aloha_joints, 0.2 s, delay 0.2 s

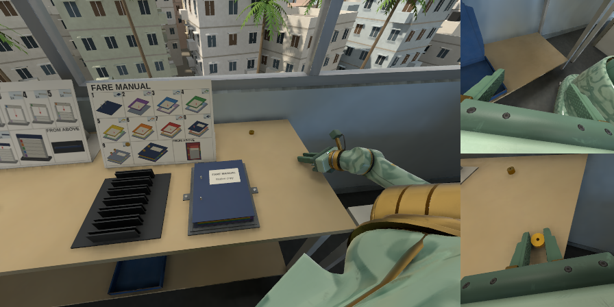R joints -40 45 41 106 -109 33 -33, 380 -577 816, 82 -4 -58, -4 -100 0, 23. L joints 4 38 -19 73 131 -71 88, 361 246 615, 21 -85 -48, -97 -25 1, 110. Torso joints 264. Base. Head -37 43. Camera 163 -50 1303, 58 -44 -69, -61 -80 0
[0.068, 0.657, -0.337, 1.275, 2.289, -1.240, 1.538, 1.00, -0.693, 0.790, 0.714, 1.857, -1.910, 0.579, -0.579, 0.21, 0.264, 0.000, 0.000, 0.000, -0.651, 0.758]

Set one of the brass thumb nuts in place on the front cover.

[0.069, 0.657, -0.338, 1.275, 2.288, -1.240, 1.539, 1.00, -0.734, 0.810, 0.803, 2.047, -2.111, 0.694, -0.351, 0.17, 0.264, 0.000, 0.000, 0.000, -0.651, 0.758]
